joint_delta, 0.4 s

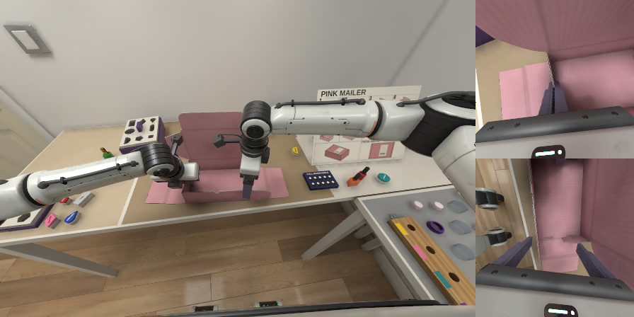R joints 90 23 -97 100 79 -81 0, 468 -58 882, 16 0 -99, 97 -19 16, 116. L joints 67 42 -84 110 49 -78 70, 504 160 819, 39 -1 -92, -2 -100 1, 3. Torso joints 352. Base. Head -3 47. Camera 147 -5 1321, 68 -4 -73, -5 -100 0

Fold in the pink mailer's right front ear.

R508541528561521459779460 L491494492484494508498497 B500500500 E501500
